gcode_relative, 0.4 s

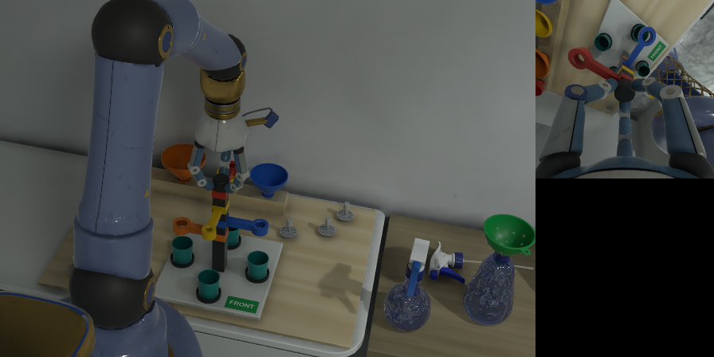R 446 -42 236, 0 0 -100, -100 -6 0, 24, tips 0 -20 146, 17 10 146, -17 10 146. Base. Camera -650 -339 1140, 77 15 -62, 23 -97 5

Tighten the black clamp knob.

G91 G1 X-0.6 Y0.8 Z0.2 A0.0 B0.0 C21.9 S30.4
M100 (thumb) 0.0 -4.7 0.7
M100 (index) 3.6 2.0 1.1
M100 (middle) -5.0 1.8 0.5
